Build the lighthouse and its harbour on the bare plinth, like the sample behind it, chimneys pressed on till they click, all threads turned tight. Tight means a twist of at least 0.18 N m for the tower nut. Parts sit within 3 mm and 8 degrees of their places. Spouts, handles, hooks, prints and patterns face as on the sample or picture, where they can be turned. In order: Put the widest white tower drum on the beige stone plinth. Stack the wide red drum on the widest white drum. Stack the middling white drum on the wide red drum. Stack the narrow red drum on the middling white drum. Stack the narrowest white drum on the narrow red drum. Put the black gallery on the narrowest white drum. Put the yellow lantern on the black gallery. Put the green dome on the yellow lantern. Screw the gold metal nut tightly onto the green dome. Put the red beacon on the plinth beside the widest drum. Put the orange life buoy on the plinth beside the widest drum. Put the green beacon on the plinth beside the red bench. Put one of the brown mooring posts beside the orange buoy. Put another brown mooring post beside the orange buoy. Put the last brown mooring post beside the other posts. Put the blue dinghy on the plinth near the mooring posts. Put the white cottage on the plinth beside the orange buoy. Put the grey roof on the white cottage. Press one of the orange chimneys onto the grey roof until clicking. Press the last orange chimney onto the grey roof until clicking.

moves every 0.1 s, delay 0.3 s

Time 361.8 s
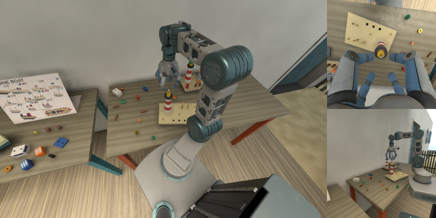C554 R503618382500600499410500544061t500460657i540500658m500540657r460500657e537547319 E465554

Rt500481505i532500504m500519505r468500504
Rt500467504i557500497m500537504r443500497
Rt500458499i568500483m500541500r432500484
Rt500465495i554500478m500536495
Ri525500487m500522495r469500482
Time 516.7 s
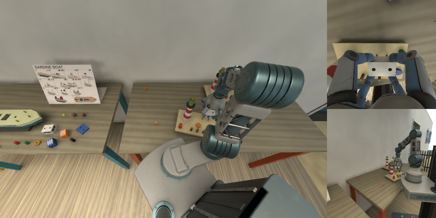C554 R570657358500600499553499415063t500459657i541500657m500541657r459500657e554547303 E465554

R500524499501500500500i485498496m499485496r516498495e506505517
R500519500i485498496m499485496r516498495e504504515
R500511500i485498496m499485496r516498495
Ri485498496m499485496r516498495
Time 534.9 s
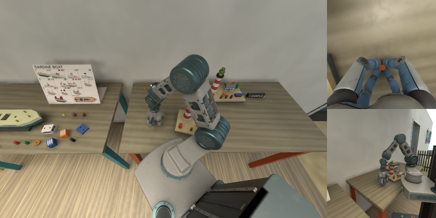C554 R483683354500600500448500585015t500485658i518500658m500519658r485500659e517559328 E465554

Ri488500494r512500494
hold
hold
R507491506
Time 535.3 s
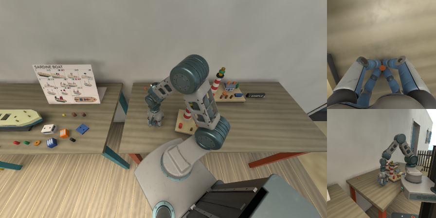C554 R483683354500600500448500585013t500486657i518500657m500518657r486500657e516559328 E465554

R515481514
R527478524
R536478532
R541478537e528496499
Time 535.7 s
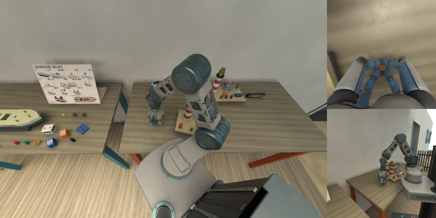C554 R485680356500600500448500585013t500486656i518500657m500518657r486500657e518559328 E465554

R544479539e526500500
R545479539
R544480540
R543480540
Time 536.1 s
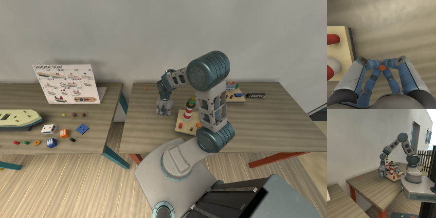C554 R503669372500600500448500585013t500486656i518500657m500518657r486500657e532555327 E465554

R544479539
R545479538
R546479536
R549478527
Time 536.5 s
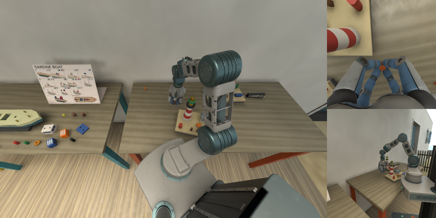C554 R520661387500600500448500585013t500486656i518500657m500518657r486500657e539556330 E465554

R551477513
R548479488e521497478
R541482466e519491462
R531486450
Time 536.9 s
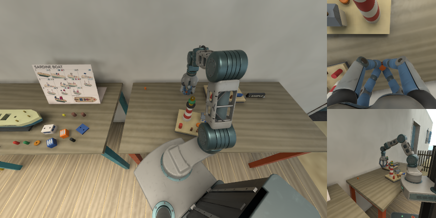C554 R542652400500600500448500585013t500486656i518500657m500518657r486500657e546557335 E465554

R522491444
R518496441
R516501443
R512511453
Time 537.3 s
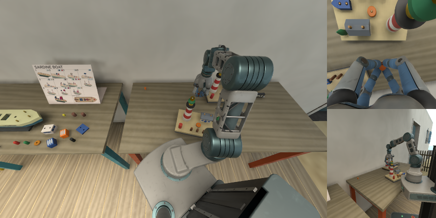C554 R558645385500600501448499585013t500486656i518500657m500518657r486500657e553553321 E465554

R509520465t500505498i488501494m501488494r511501494
R506524480
R503522491
R500513498
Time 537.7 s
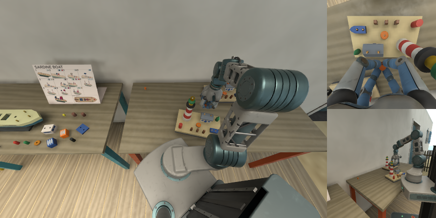C554 R564647363500600501448499585013t500486656i518500657m500518657r486500657e555548300 E465554

hold
hold
hold
hold
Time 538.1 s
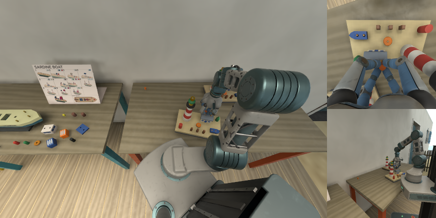C554 R565655359500600500448500585013t500486657i518500657m500518657r486500657e556549300 E465554

R500501500
R501503500
R502504499
R501504499
R500504500
